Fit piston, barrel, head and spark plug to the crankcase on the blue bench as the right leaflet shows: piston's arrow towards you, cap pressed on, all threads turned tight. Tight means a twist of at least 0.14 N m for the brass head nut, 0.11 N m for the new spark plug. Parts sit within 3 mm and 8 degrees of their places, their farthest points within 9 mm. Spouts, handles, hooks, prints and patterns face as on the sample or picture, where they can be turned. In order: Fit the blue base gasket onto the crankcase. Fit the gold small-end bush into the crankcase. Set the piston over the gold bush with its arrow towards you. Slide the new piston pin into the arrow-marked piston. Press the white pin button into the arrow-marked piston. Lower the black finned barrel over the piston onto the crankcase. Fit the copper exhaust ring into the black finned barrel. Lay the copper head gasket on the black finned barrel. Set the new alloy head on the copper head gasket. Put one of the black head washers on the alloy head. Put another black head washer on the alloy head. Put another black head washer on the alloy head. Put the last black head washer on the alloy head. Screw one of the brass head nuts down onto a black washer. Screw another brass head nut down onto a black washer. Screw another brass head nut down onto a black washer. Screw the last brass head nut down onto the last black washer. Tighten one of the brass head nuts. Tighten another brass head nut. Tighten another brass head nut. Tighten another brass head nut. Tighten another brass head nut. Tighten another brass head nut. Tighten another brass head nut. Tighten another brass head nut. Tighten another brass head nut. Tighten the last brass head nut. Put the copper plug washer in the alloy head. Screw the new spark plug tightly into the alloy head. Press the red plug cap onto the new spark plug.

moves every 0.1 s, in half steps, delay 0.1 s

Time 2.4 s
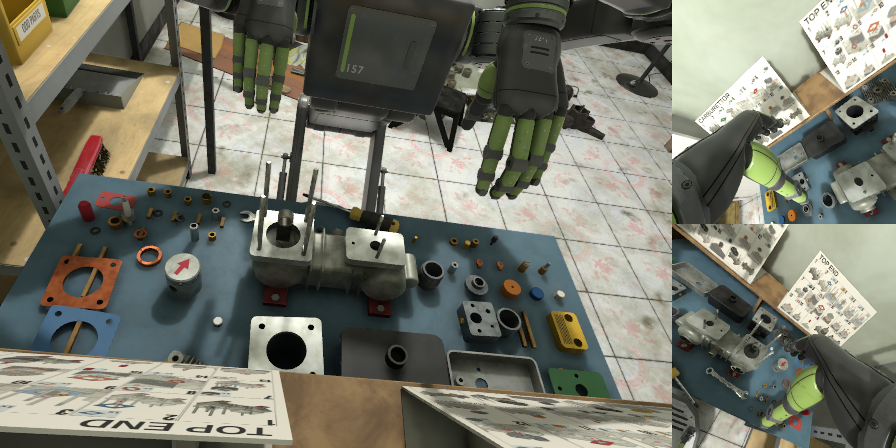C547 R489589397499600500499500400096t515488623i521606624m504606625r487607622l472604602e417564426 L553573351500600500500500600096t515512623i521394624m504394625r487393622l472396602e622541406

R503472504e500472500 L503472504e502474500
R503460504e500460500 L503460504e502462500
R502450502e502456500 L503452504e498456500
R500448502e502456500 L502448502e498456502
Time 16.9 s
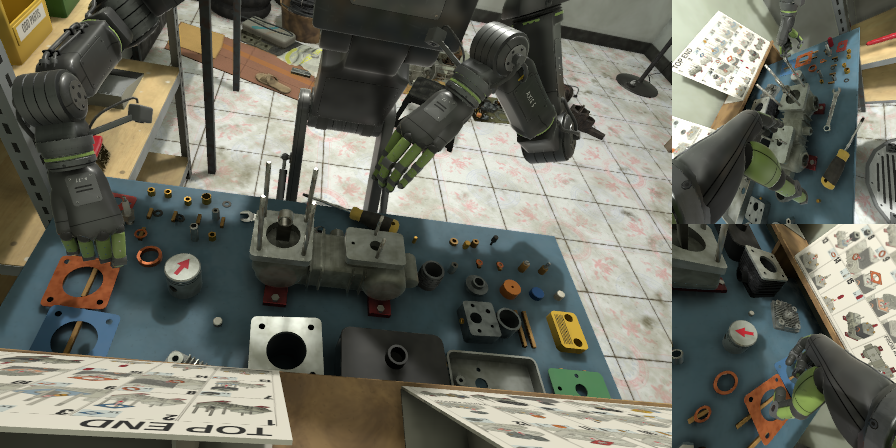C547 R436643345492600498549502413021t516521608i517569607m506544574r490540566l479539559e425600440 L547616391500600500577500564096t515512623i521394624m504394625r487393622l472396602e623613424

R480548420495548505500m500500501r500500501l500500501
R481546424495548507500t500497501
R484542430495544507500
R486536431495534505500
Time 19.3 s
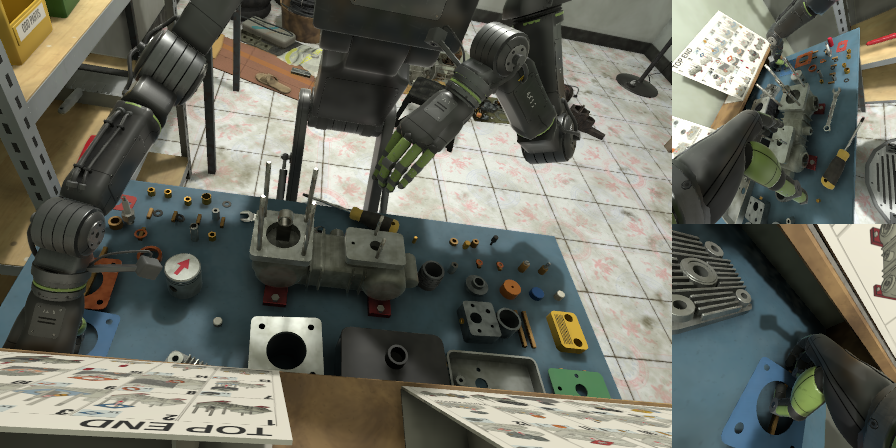C547 R430664313486599500499500400018t517524606i517570607m506544574r490540566l478539560e449599409 L547616391500600500577500564096t515512623i521394624m504394625r487393622l472396602e623613424

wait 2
Rt500504500i500495500
hold
Rt500504500i501495500
R500496502t500503500i501495500
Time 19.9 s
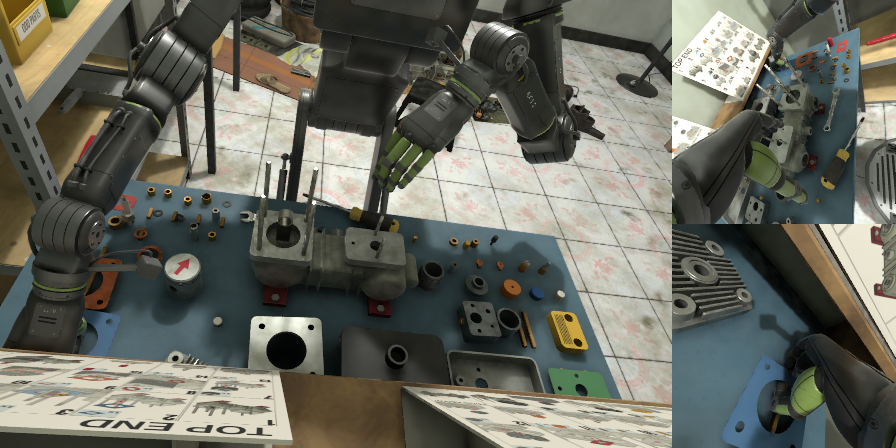C547 R430664313486599500499500400012t518527606i518565608m506544574r490540566l478539560e449599410 L547616391500600500577500564096t515512623i521394624m504394625r487393622l472396602e623613424

Ri501495500
Rt499503500i500495500
Rt499503500i500495500
Rt499499500i500499500
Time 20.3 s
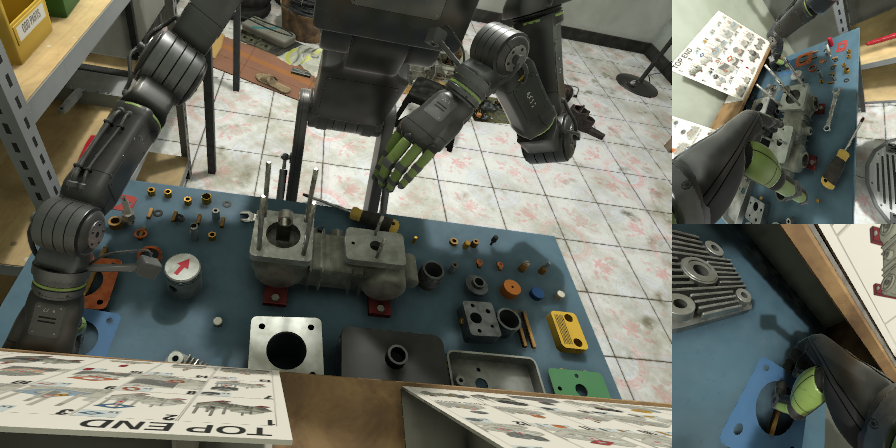C547 R430664313486599500499499400008t518529606i518561608m506544574r490540566l478539560e449599410 L547616391500600500577500564096t515512623i521394624m504394625r487393622l472396602e623613424

Rt500502499i501498498m500500499r500500499l501500499
Rt500503498i501497497m500500497r500500497l501500497
R501494504t500502499i500498499
R501486504i500498500m500500497r500500497l500500497
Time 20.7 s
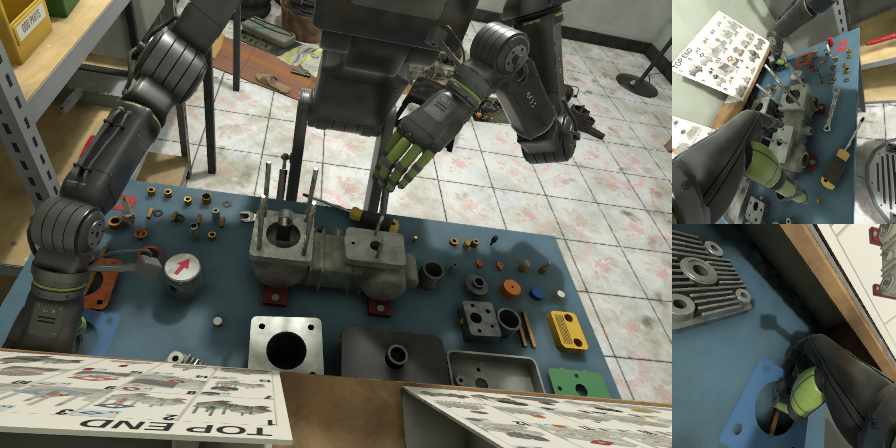C547 R430664313486599500499499400006t518531606i519560607m506544572r490540564l479539558e449599410 L547616391500600500577500564096t515512623i521394624m504394625r487393622l472396602e623613424

R502482510m500500497r500500497
R504482522t500501500i500497499m500500497l500501498
R505488526
R503492516r499501499
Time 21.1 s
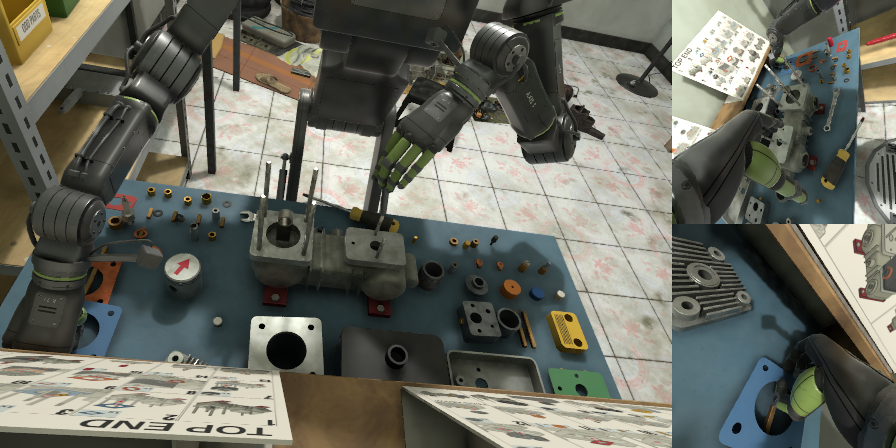C547 R430661316486599500499499400006t518531606i518559608m506544568r491540561l479540555e445602415 L547616391500600500577500564096t515512623i521394624m504394625r487393622l472396602e623613424

hold
hold
hold
hold
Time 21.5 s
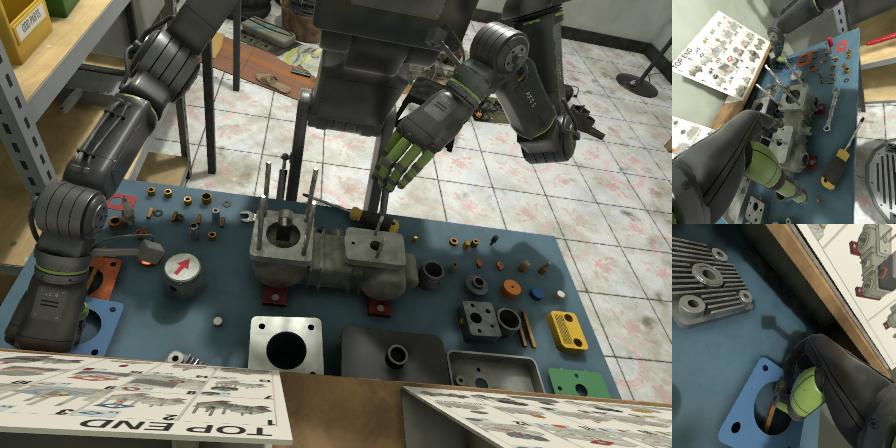C547 R430661317486599500499499400006t518531606i518559608m506544568r490541561l479541555e445602416 L547616391500600500577500564096t515512623i521394624m504394625r487393622l472396602e623613424

R504468511500500498500
R508438519
R509416527501500496500
R512406532
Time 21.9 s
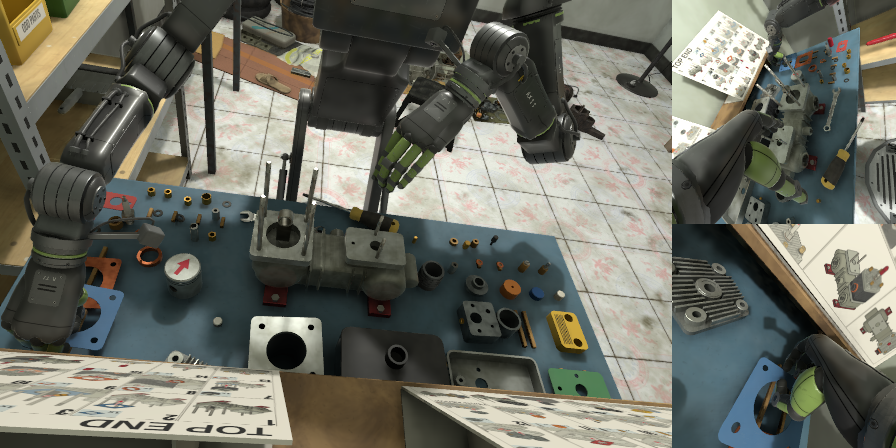C547 R431652319487599500499499400006t518531606i518559608m506544568r490541561l479541555e442603419 L547616391500600500577500564096t515512623i521394624m504394625r487393622l472396602e623613424

R515400534501500496500t500503499m500500499r500501499l500500499
R521402535503500493500i501496499m500500498r500501498
R536408538t500503498l500500498
R549416541503498495500i501496498m500501498
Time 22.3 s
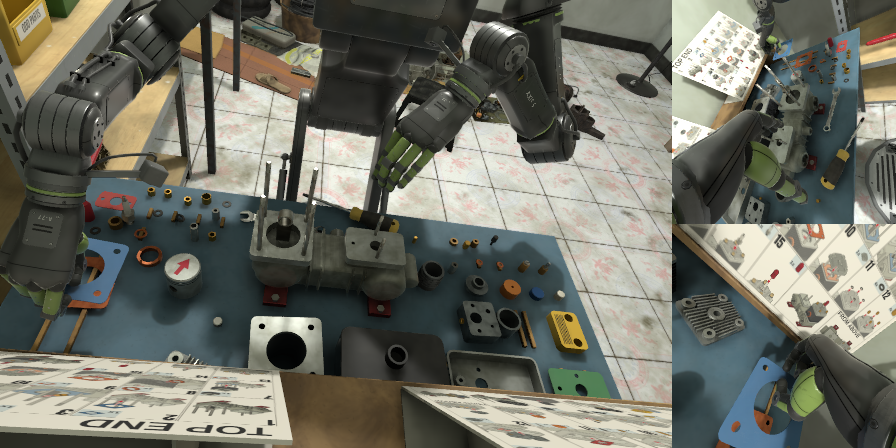C547 R436629328491600501499500400005t518532607i518559608m506544566r490541559l478541554e433601425 L547616391500600500577500564096t515512623i521394624m504394625r487393622l472396602e623613424

R564430545503498493500
R576442546503500493500
R585454547503500495500
R589460546503500495500
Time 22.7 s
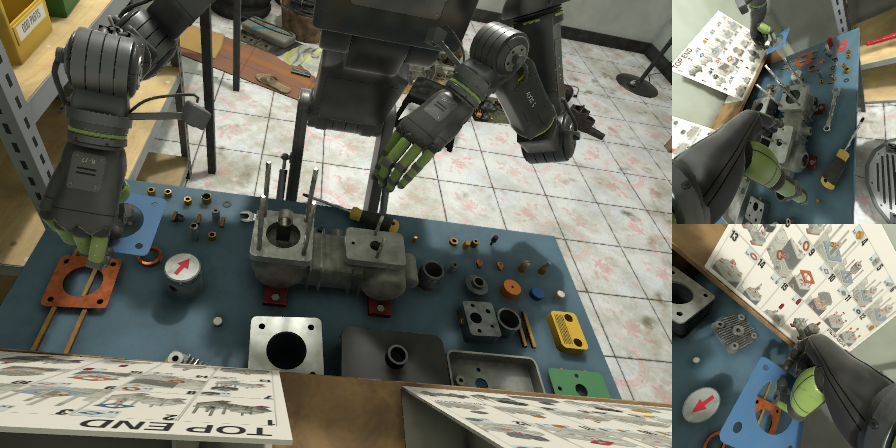C547 R451617338494600502500502400005t518532606i518560608m506545565r490542559l478541553e433601427 L547616391500600500577500564096t515512623i521394624m504394625r487393622l472396602e623613424

R590464545503500493500
R590464545
R590464545501500496500
R590464545503500493500
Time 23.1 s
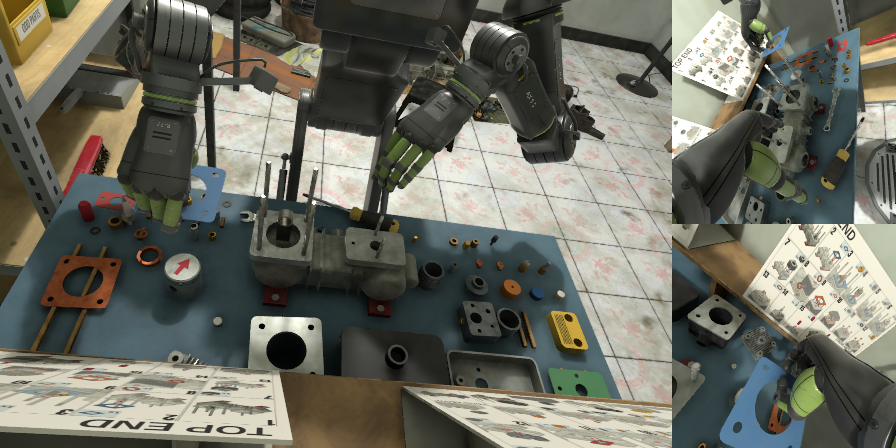C547 R470609348497600503499502400005t518532606i518560608m506545565r490542559l478541553e438604424 L547616391500600500577500564096t515512623i521394624m504394625r487393622l472396602e623613424

R594468541
R596472530501498496500
R599484517501498494500
R595496508503500493500
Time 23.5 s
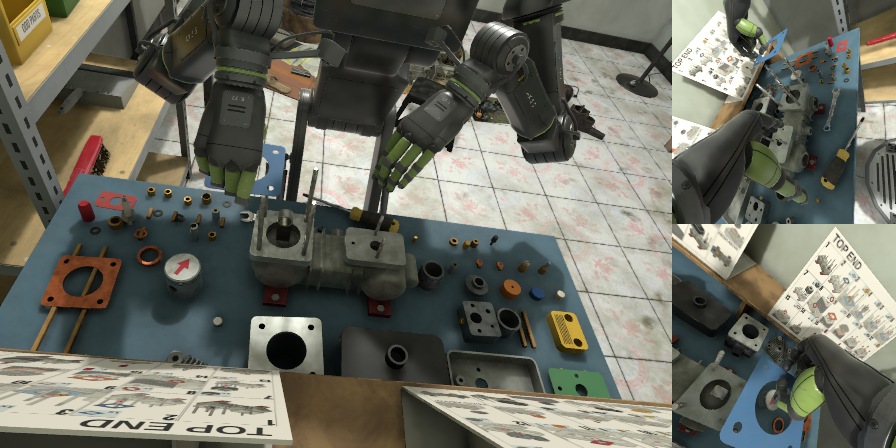C547 R490604355501600504500504400005t518532606i518560608m506545565r490542559l478541553e448606417 L547616391500600500577500564096t515512623i521394624m504394625r487393622l472396602e623613424

R570516503
R541530502r500501499
R517524503t500500499
Ri500497498m500499501r500500501l501500501
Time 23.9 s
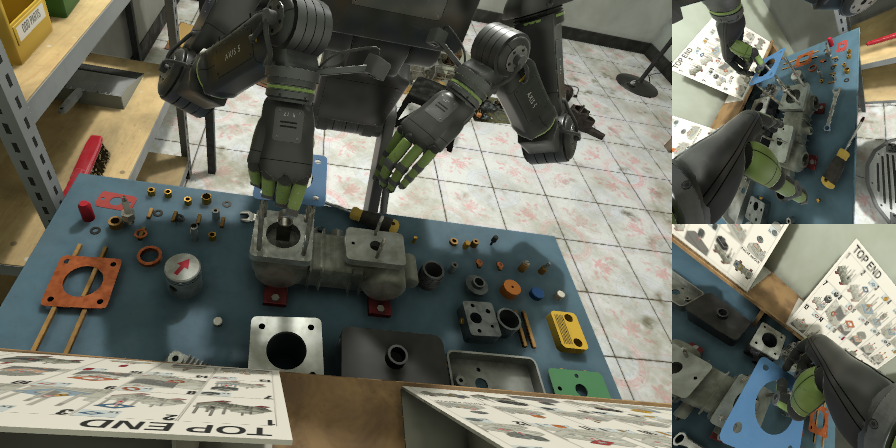C547 R501609356502600505500505400005t518532606i518560608m506545565r490542558l478541553e455608416 L548616391500600500577500564096t515512623i521394624m504394625r487393622l472396602e623613424

Rm500499502
R500498502r500499502
Rl500500501
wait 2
R498498502
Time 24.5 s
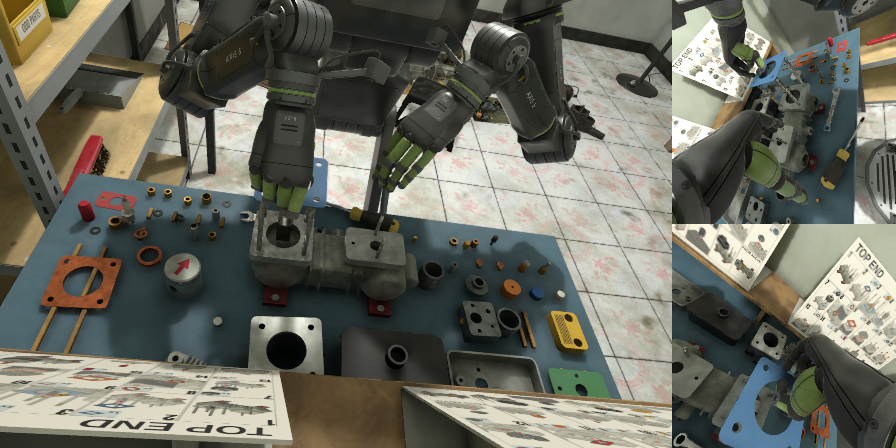C547 R501609356503600505500505400005t518532606i518559608m506544567r490541560l478540554e455608416 L548616391500600500577500564096t515512623i521394624m504394625r487393622l472396602e623613424

hold
hold
hold
R500502502496500503500
R499504504493500504500
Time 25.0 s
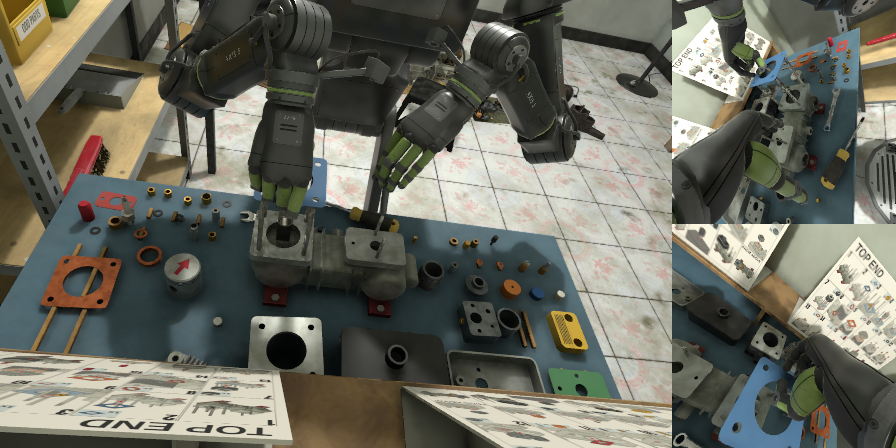C547 R501609356503600505500505400005t518532606i518559608m506544567r490541560l478540554e455608416 L548616391500600500577500564096t515512623i521394624m504394625r487393622l472396602e623613424

hold
hold
hold
R500504502500500502500
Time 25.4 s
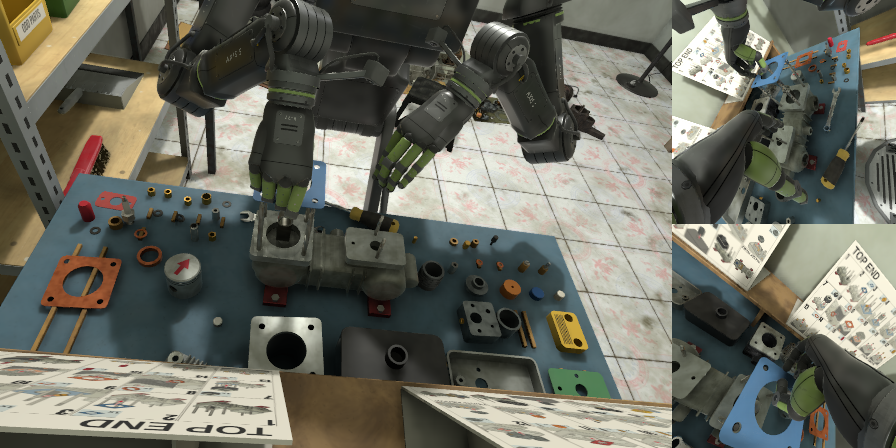C547 R501610356501600502500502400005t518532606i518559608m506544567r490541560l478540554e454609417 L548616391500600500577500564096t515512623i521394624m504394625r487393622l472396602e623613424

R502510502
R500514502
R500514502
R500516502
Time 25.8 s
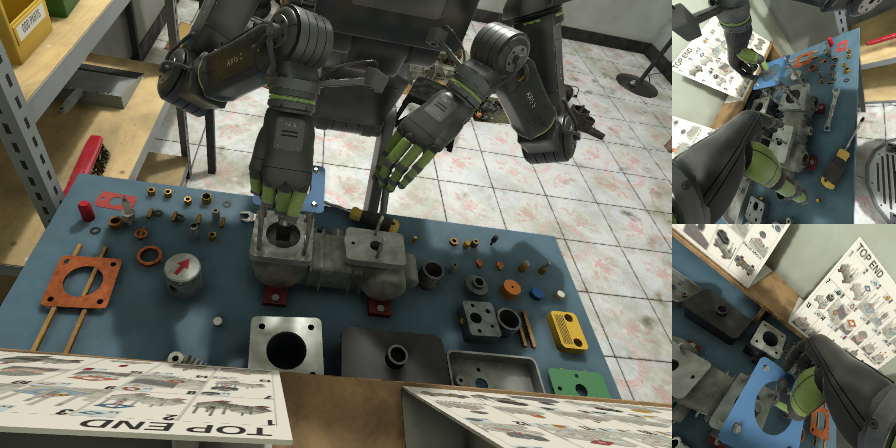C547 R501612356500600502500502400005t518532606i518559608m506544567r490541560l478540554e454610418 L548616391500600500577500564096t515512623i521394624m504394625r487393622l472396602e623613424

R500516502
R500508502
hold
hold
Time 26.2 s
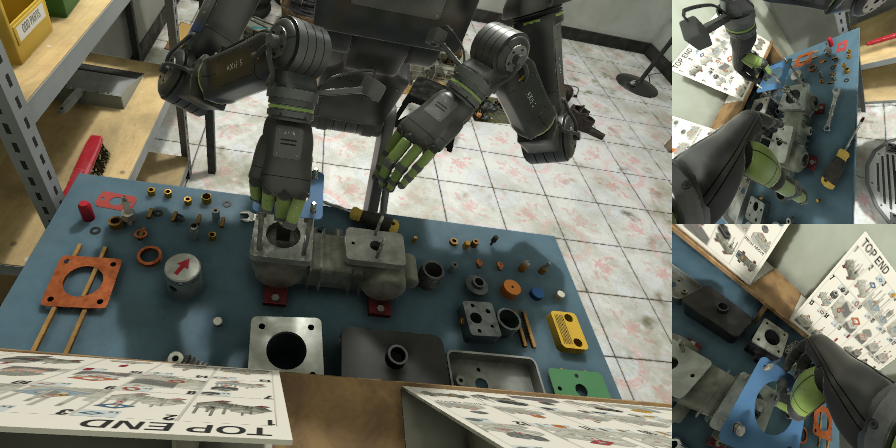C547 R501615356500600502500502400005t518532606i518559608m506544567r490541560l478540554e453611420 L548616391500600500577500564096t515512623i521394624m504394625r487393622l472396602e623613424

Lm500501500
Li498500500m500515500r500508501l500501501
Li496500500m500547485r500538496l502520507
Li495500500m501554465r502562471l505552498
Lm502539454r502551451l507561471
Li498500500m502516466r503523453l505538452
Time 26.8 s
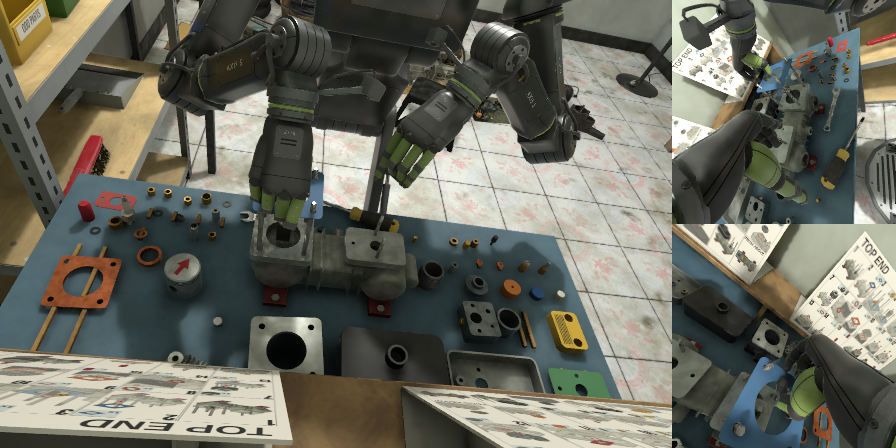C547 R501615356500600502500502400005t518532606i518559608m506544567r490541560l478540554e453611420 L548616391500600500577500564076t515512623i517395624m505448599r488449604l475437606e623613424

Ll502511465
Ll500500484
Lr500500498l500500496
L496498503497504496500t500489501i500511501r500500499l500500497
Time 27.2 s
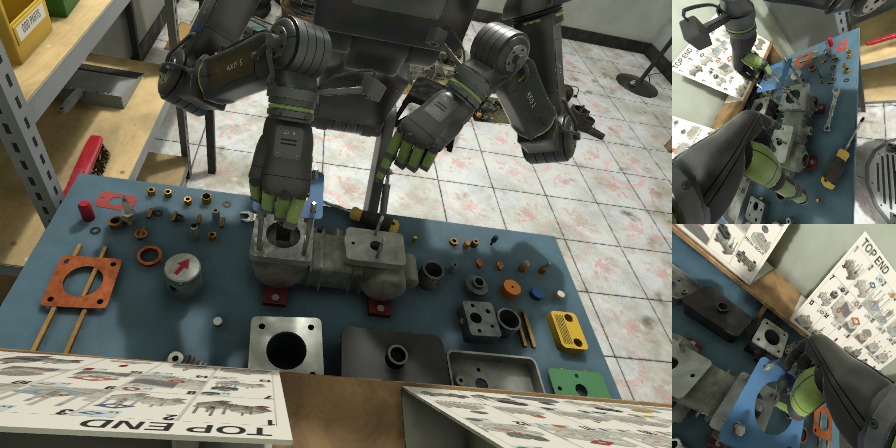C547 R501615356500600502500502400005t518532606i518559608m506544567r490541560l478540554e453611420 L548616391500600500577500564072t515512623i515395624m506457575r490459567l479461563e623613424

L490498502492512491500i500511502
L482498502489520484500t500486501i500514501
L474498501483528475500t500488500i500512500
L468498502480534469500t500487500i500511500
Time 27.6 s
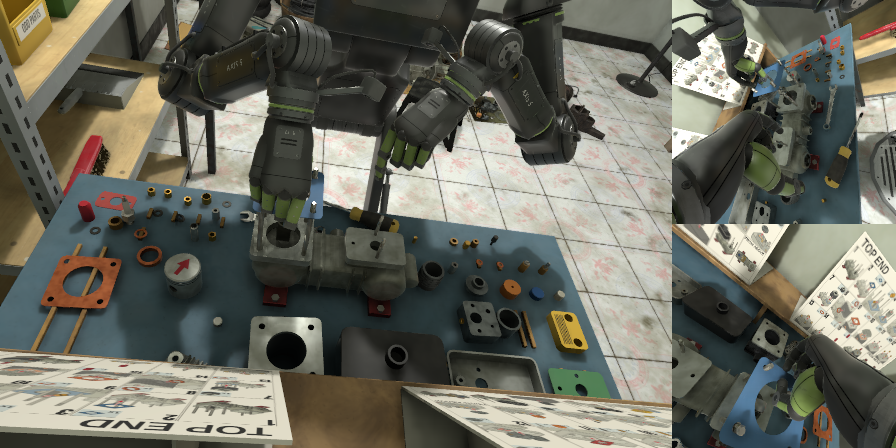C547 R501615356500600502500502400005t518532606i518559608m506544567r490541560l478540554e453611420 L545616391509599493583496555050t515498625i515410626m506457575r490459567l478461560e619611418

L466498505477536468500t500488500i500511500
L466498505477536468500t500489500i500512500
L466498505477538468500t500490500i500512500
L466498505479538467500t500491500i500513500e458462451
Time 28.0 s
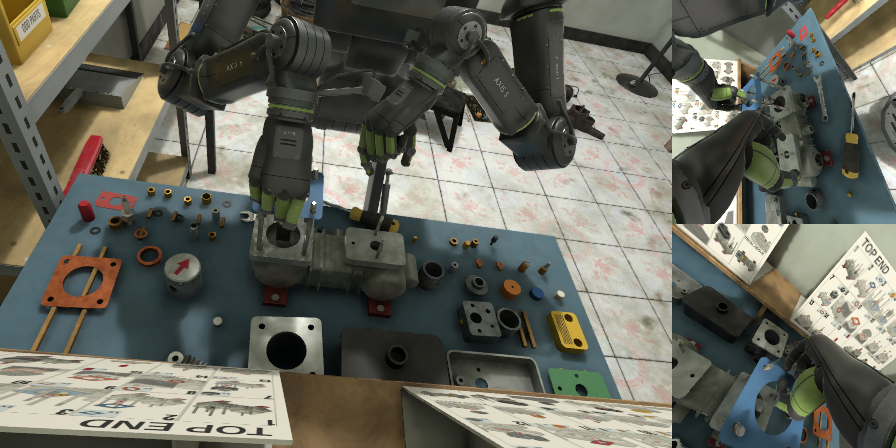C547 R501615356500600502500502400005t518532606i518559608m506544567r490541560l478540554e453611420 L539615390527593475592483535030t515485625i515423626m506457575r490459567l478461560e611606409

L468500504479538467500t500491500i500508500e465444446
L468500504478538470500t500490500i500507500e466428441
L470500504478538470500t501494499i501509498m500500499r500500499e465424446
L470500504479536467500t502476491i504528489m500500497r500500497l501499498
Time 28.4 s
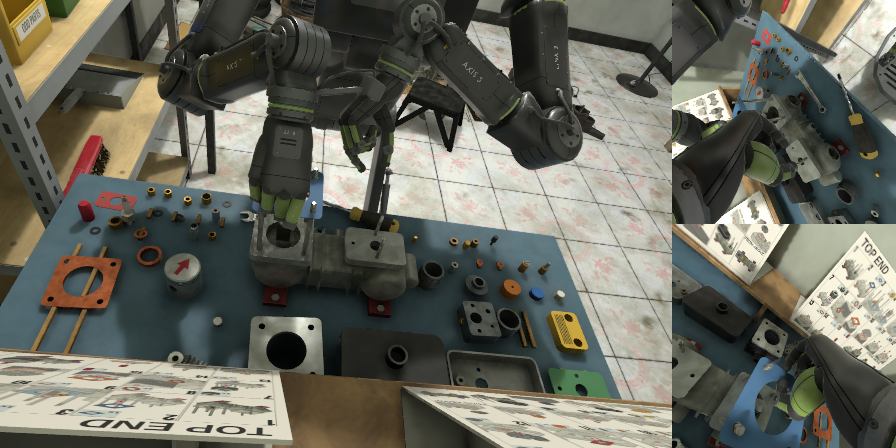C547 R500615356500600502500502400005t518532606i518559608m506544567r490541560l478540554e453611420 L531615389539576448591461510010t515472625i515436626m506457575r490459566l478461560e600590394

L470500504479536467500t500494498i501507498m500500499r500500499l501500500
L470502504478538470500t501485495i499512495m500500498r500500498l500499498
L472502503478538470500t499508503i494489504m500500501r500500501l500500501
L474502503477538468500t500508503i498488504m500500502
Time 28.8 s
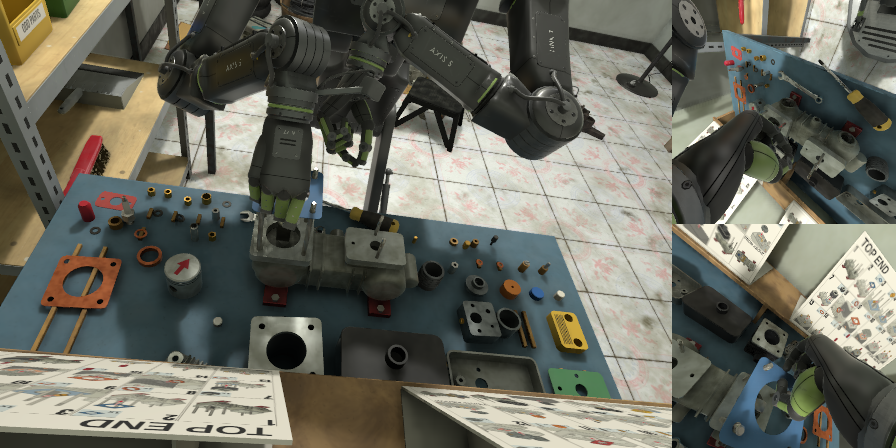C547 R500615356500600502500502400005t518532606i518559608m506544567r490541560l478540554e453611420 L525615389539559429581441495000t515461621i518450622m506457573r490459565l479461559e591584391

L474502503477536468500i498489503r500500502
L474500501479536467500t500503501e460492502
L474500501479538467500e467514510
L474502503477538468500e472522514
